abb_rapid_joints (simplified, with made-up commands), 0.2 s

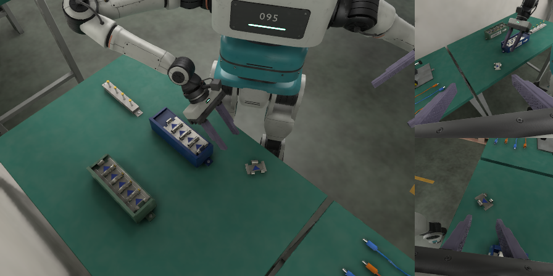R joints 99 54 -118 136 -119 35 27, 362 -52 939, 24 59 -77, 92 -39 -1, 56. L joints -24 57 73 126 123 -99 148, 298 343 1152, 45 -65 -61, -84 -53 -6, 128. Torso joints 391. Base. Camera 873 0 1790, -50 -12 -86, -22 98 -1
T_ROB_R: MoveAbsJ [99.2,54.1,-118.5,136.5,-119.1,34.6,27.0], v10, fine, tool0;
T_ROB_R: g_MoveTo 55.9;
T_ROB_L: MoveAbsJ [-23.7,57.2,72.8,125.8,122.9,-99.1,148.0], v10, fine, tool0;
T_ROB_L: g_MoveTo 128.0;
Set_torso [391.3];
Set_base [0.0,0.0,0.0];

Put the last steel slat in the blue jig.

T_ROB_R: MoveAbsJ [90.3,45.9,-110.3,138.1,-136.3,48.5,53.1], v200, fine, tool0;
T_ROB_L: MoveAbsJ [-23.7,57.2,72.8,125.7,122.9,-99.1,147.9], v10, fine, tool0;
Set_base [-0.2,0.0,0.0];
